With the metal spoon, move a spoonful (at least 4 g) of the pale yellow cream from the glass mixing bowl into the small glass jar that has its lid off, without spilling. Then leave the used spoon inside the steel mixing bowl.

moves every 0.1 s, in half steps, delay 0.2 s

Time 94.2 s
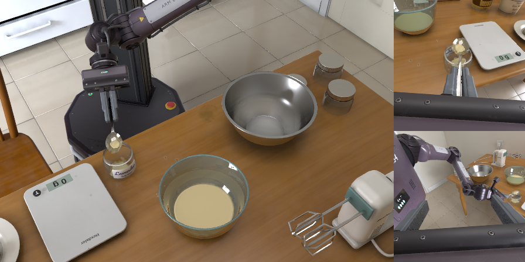C549 R374616503595530490487509401110e287635574 L444697428516554418402500481007e515641501

L502490500516500502500
L500488498516500502500
L500488498519500504500
L504486496520500504500
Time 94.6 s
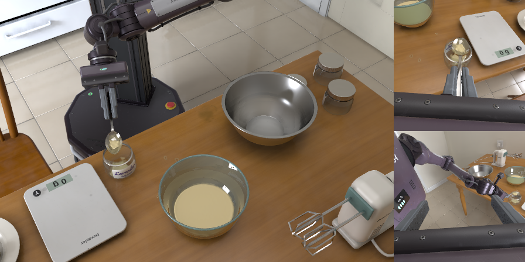C549 R375616503595530490487509401110e287635574 L444695428514565426402500482007e515655514

L507484493524498504500
L507484493529498505500
L509486489535498507500
L509486485541498508500
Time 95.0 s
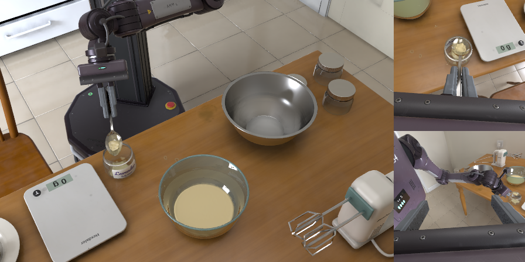C549 R375616504595530490487509401110e287635574 L445693427511581443402500482007e495674526

L504486483545498510500
L504486480547498509500
L504488478545500508500
L506492477541500508500
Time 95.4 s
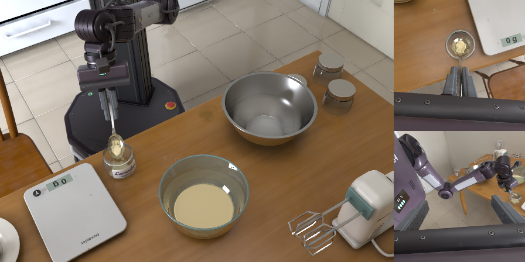C549 R374616503595530490487509401110e287635574 L446691423506595471402500481007e464676518

L506494481533500507500
L505494487523500506500
L503496494510500503500
hold
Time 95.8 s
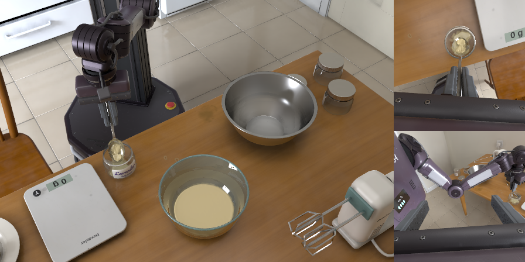C549 R374616503595530490487509401110e287635574 L446690419501600497402500482007e456668504

hold
L502498502500500500500
hold
hold
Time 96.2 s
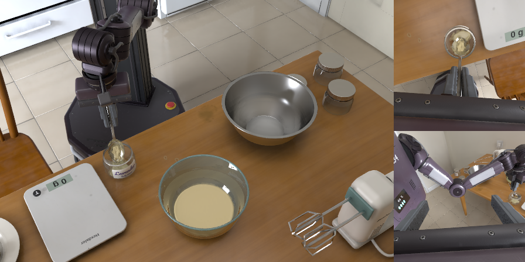C549 R374616504595530490487509401110e287636574 L447690418500600498402500482007e456667503

hold
hold
hold
hold
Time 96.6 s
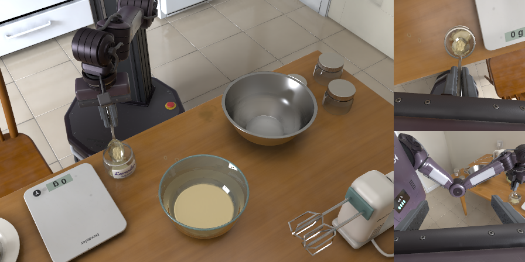C549 R374616503595530490487509401110e287635574 L446690418500600498402500482007e456667503

hold
hold
hold
hold
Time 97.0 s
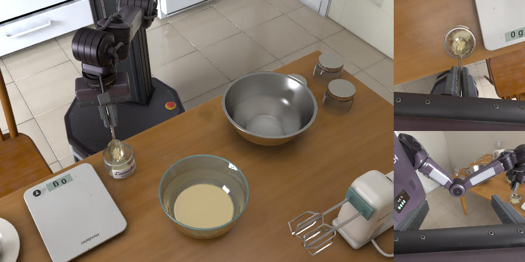C549 R374616503595530490487509401110e287635574 L446690418500600498402500482007e456667503

hold
hold
hold
hold
